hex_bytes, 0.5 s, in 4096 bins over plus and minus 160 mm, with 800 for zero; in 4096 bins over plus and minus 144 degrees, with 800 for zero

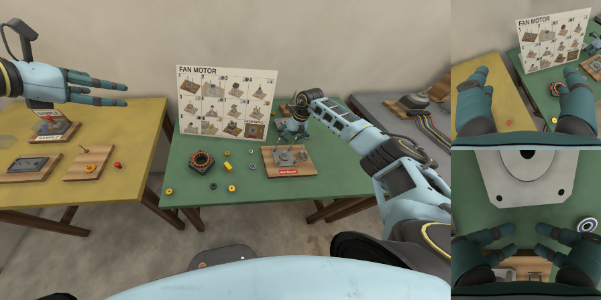R 306 540 479, 0 100 0, 100 0 6, 24, tips 19 -21 110, 19 20 109, -19 20 109, -19 -21 110. L -306 203 345, 35 57 74, 90 0 -43, 112, tips 19 66 131, 19 -66 131, -19 -66 131, -19 66 131. Base. Camera 1368, 0 79 61, 100 0 0

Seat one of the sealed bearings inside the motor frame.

8028026C4800800800C8F8008027F2800800800800800800800800800800800800800800800000800800800800800800800800800800800800800800800
